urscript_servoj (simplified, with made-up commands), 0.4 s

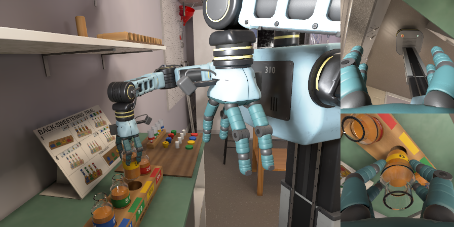R joints 85 46 -89 99 -94 89 127, 487 -186 169, -1 -1 -100, -28 96 -1, 36, tips 19 -25 131, 19 27 131, -19 27 131, -19 -26 131. L joints 114 64 -86 131 -65 101 -20, 331 201 330, 0 0 -100, 0 -100 0, 112, tips 19 66 131, 19 -66 131, -19 -66 131, -19 66 131. Torso joints 832. Base. Camera 517 514 485, -24 -94 -25, -96 26 -6
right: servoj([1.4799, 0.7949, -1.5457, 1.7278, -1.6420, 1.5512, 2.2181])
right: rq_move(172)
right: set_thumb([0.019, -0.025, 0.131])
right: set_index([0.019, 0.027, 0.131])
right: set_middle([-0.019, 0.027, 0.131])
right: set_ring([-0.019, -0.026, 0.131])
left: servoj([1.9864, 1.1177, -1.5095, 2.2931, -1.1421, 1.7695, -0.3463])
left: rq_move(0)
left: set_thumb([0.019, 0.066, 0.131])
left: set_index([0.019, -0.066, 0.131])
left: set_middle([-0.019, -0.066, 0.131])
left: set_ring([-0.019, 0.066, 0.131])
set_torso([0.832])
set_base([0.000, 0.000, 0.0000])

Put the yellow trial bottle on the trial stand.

right: servoj([1.4512, 0.7830, -1.5592, 1.7216, -1.6703, 1.5146, 2.2258])
right: rq_move(206)
right: set_thumb([0.019, -0.008, 0.126])
right: set_index([0.019, 0.001, 0.122])
right: set_middle([-0.019, 0.000, 0.122])
right: set_ring([-0.019, -0.001, 0.122])
left: servoj([1.9862, 1.1189, -1.5094, 2.2942, -1.1418, 1.7690, -0.3464])
set_base([0.000, 0.000, 0.0003])
